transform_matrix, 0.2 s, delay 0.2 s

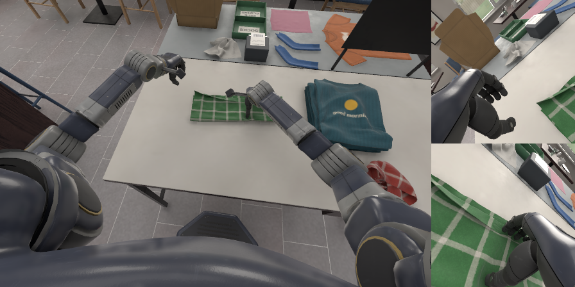R 645 -61 816, 1 0 -100, 100 1 1, 83, tips 15 -3 124, 21 95 125, 4 96 125, -13 93 122, -27 91 108. L 655 238 943, 25 -4 -97, -95 16 -26, 41, tips 15 -19 124, 21 -75 125, 4 -75 125, -12 -76 121, -28 -77 110. Base. Head 8 62. Camera 98 10 1461, 46 7 -88, 14 -99 0
right matrix: -0.012 1.000 0.013 0.645 1.000 0.012 -0.003 -0.061 -0.003 0.013 -1.000 0.816; gripper: 0.083; thumb: 0.015 -0.003 0.124; index: 0.021 0.095 0.125; middle: 0.004 0.096 0.125; ring: -0.013 0.093 0.122; little: -0.027 0.091 0.108
left matrix: -0.166 -0.953 0.254 0.655 -0.986 0.160 -0.042 0.238 0.000 -0.258 -0.966 0.943; gripper: 0.041; thumb: 0.015 -0.019 0.124; index: 0.021 -0.075 0.125; middle: 0.004 -0.075 0.125; ring: -0.012 -0.076 0.121; little: -0.028 -0.077 0.110
base: 0.000 0.000 0.000
head: 0.141 1.081

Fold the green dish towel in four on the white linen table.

right matrix: -0.012 1.000 0.010 0.651 1.000 0.012 -0.002 -0.062 -0.003 0.010 -1.000 0.815; gripper: 0.095; thumb: 0.015 -0.008 0.124; index: 0.021 0.102 0.125; middle: 0.005 0.107 0.125; ring: -0.013 0.101 0.122; little: -0.028 0.100 0.104
left matrix: -0.166 -0.953 0.254 0.655 -0.986 0.160 -0.043 0.238 0.000 -0.258 -0.966 0.942; little: -0.027 -0.078 0.110
